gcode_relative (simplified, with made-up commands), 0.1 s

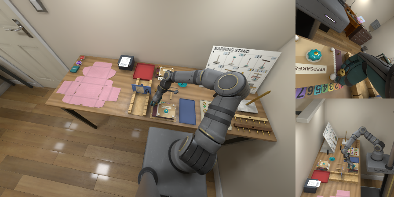R 359 168 41, 0 0 -100, -76 64 0, 27, tips 13 19 105, 18 59 105, 3 59 105. Base. Head 9 60. Camera 6 170 708, 50 8 -86, 16 -99 0

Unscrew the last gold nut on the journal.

G91 G1 X0.0 Y0.0 Z0.0 A0.0 B0.0 C0.0 S23.3
M100 (thumb) -1.3 4.5 0.0
M100 (index) 0.0 -2.9 0.0
M100 (middle) 0.0 -3.4 0.0
